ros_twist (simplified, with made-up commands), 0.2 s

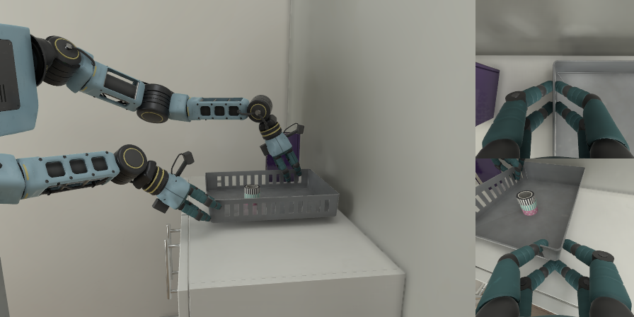R 472 290 52, 50 64 -58, 79 -61 0, 18, tips 19 -17 130, 19 18 130, -19 5 130, -19 -5 130. L 559 622 63, 37 26 -89, 56 -83 0, 0, tips 19 5 130, 19 -7 130, -19 -6 130, -19 6 130. Camera 912 -420 376, -44 86 -24, 89 46 0

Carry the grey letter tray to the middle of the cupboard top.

right_twist: {linear: {x: -0.002, y: 0.001, z: -0.047}, angular: {x: 0.00, y: 0.00, z: 0.00}}
right_gripper: {position: 0.003}
right_thumb: {thumb_x: 0.000, thumb_y: 0.000, thumb_z: 0.000}
right_index: {index_x: 0.000, index_y: 0.000, index_z: 0.000}
right_middle: {middle_x: 0.000, middle_y: 0.000, middle_z: 0.000}
right_ring: {ring_x: 0.000, ring_y: 0.000, ring_z: 0.000}
left_twist: {linear: {x: 0.000, y: 0.004, z: -0.049}, angular: {x: 0.00, y: 0.00, z: 0.00}}
left_gripper: {position: 0.000}
left_thumb: {thumb_x: 0.000, thumb_y: 0.000, thumb_z: 0.000}
left_index: {index_x: 0.000, index_y: 0.000, index_z: 0.000}
left_middle: {middle_x: 0.000, middle_y: 0.000, middle_z: 0.000}
left_ring: {ring_x: 0.000, ring_y: 0.000, ring_z: 0.000}
